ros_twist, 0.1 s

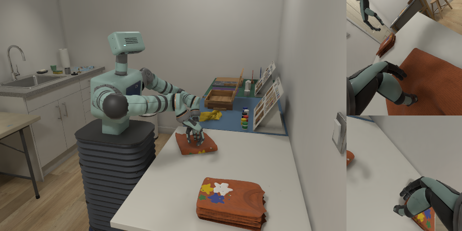R 487 -211 166, -9 0 -100, 100 1 -9, 24, tips 13 21 105, 18 58 105, 3 58 105. L 428 88 48, 2 -3 -100, -38 92 -3, 48, tips 13 -10 105, 18 -70 105, 3 -72 105. Base. Camera 707 -1239 690, -27 90 -35, 96 28 -3

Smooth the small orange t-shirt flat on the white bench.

right_twist: {linear: {x: 0.000, y: 0.000, z: 0.000}, angular: {x: 0.00, y: 0.00, z: 0.00}}
right_gripper: {position: 0.024}
right_thumb: {thumb_x: 0.000, thumb_y: 0.000, thumb_z: 0.000}
right_index: {index_x: 0.000, index_y: 0.000, index_z: 0.000}
right_middle: {middle_x: 0.000, middle_y: 0.000, middle_z: 0.000}
left_twist: {linear: {x: -0.011, y: 0.024, z: 0.043}, angular: {x: 0.06, y: -0.01, z: -0.55}}
left_gripper: {position: 0.052}
left_thumb: {thumb_x: -0.001, thumb_y: 0.046, thumb_z: 0.002}
left_index: {index_x: 0.000, index_y: -0.028, index_z: -0.003}
left_middle: {middle_x: 0.000, middle_y: -0.020, middle_z: -0.005}
cmd_vel: {linear: {x: 0.000, y: 0.000}, angular: {z: 0.00}}
